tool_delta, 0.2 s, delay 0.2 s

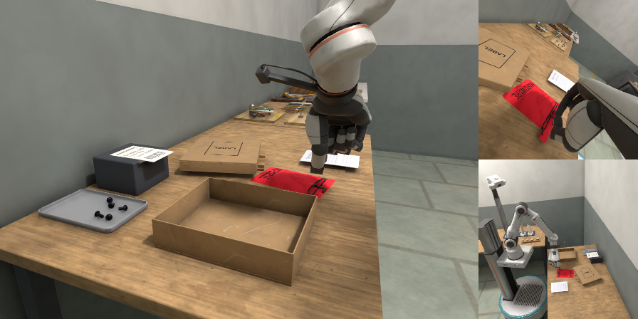R 171 231 601, -1 100 6, 42 -5 91, 0, tips 25 56 154, 27 76 157, 9 64 89, -14 61 80, -31 60 72. Base. Camera 283, 0 33 95, 100 -1 0

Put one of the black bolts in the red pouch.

R459530524495495515500t500504498i500497498m500500500r500500500l500500500 B500500500
